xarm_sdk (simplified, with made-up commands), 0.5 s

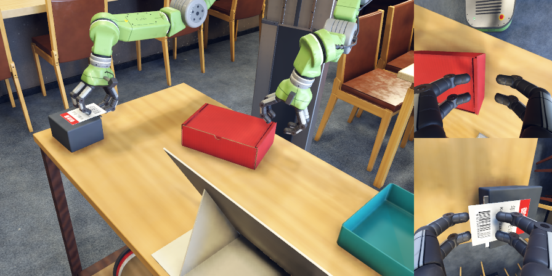R 640 -387 67, 27 -8 -96, 92 -28 28, 41, tips 19 -29 131, 18 28 131, -18 29 130, -18 -29 130. L 455 140 98, 0 -26 -97, -2 97 -26, 40, tips 18 28 131, 18 -28 131, -18 -28 130, -18 29 131. Base. Camera 1378 396 672, -74 -38 -56, -48 87 4
right.set_servo_cartesian([639.8, -387.0, 67.2, 163.9, -0.1, 73.3])
right.set_gripper_position(279)
right.move_thumb(18.5, -28.9, 130.6)
right.move_index(18.4, 28.4, 130.6)
right.move_middle(-18.4, 28.6, 130.2)
right.move_ring(-18.4, -28.6, 130.3)
left.set_servo_cartesian([454.5, 140.1, 97.7, -165.0, -0.2, -178.9])
left.set_gripper_position(271)
left.move_thumb(18.1, 28.1, 130.9)
left.move_index(18.4, -28.2, 130.9)
left.move_middle(-18.4, -28.5, 130.5)
left.move_ring(-18.4, 28.6, 130.6)
base.move(0.0, 0.0, 0.0)

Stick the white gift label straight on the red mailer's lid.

right.set_servo_cartesian([653.8, -391.3, 68.0, 163.9, -0.1, 73.2])
right.set_gripper_position(278)
right.move_index(18.4, 28.9, 130.8)
right.move_ring(-18.4, -29.2, 130.3)
left.set_servo_cartesian([454.3, 140.2, 97.7, -165.0, -0.3, -178.9])
left.move_thumb(18.1, 28.2, 131.0)
left.move_index(18.4, -28.1, 131.0)
left.move_middle(-18.4, -28.7, 130.5)
left.move_ring(-18.4, 28.6, 130.7)
